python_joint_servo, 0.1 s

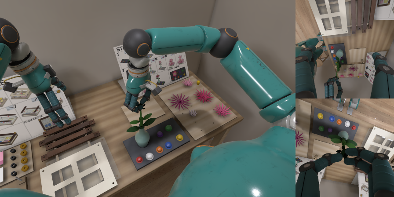R joints 123 31 -64 91 108 -100 -21, 397 67 280, -4 3 -100, -36 93 4, 4, tips 0 -13 129, 12 9 131, -12 5 130. L joints 118 82 -69 88 -61 106 30, 477 291 343, -4 -19 -98, 98 -18 -1, 126, tips 0 75 145, 12 -74 147, -12 -74 147. Torso joints 436. Base. Camera 47 227 750, 58 -32 -75, -49 -87 -1
right.servo_j([2.140, 0.544, -1.124, 1.583, 1.893, -1.746, -0.371])
right.gripper.move(0.004)
right.move_thumb(0.000, -0.013, 0.129)
right.move_index(0.012, 0.009, 0.131)
right.move_middle(-0.012, 0.005, 0.130)
left.servo_j([2.052, 1.431, -1.198, 1.535, -1.068, 1.849, 0.522])
left.gripper.move(0.126)
left.move_thumb(0.000, 0.075, 0.145)
left.move_index(0.012, -0.074, 0.147)
left.move_middle(-0.012, -0.074, 0.147)
torso.move(0.436)
base.move(0.000, 0.000, 0.000)

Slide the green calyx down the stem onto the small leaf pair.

right.servo_j([2.135, 0.544, -1.126, 1.587, 1.889, -1.742, -0.370])
right.gripper.move(0.000)
right.move_thumb(0.000, -0.012, 0.128)
right.move_index(0.012, 0.007, 0.129)
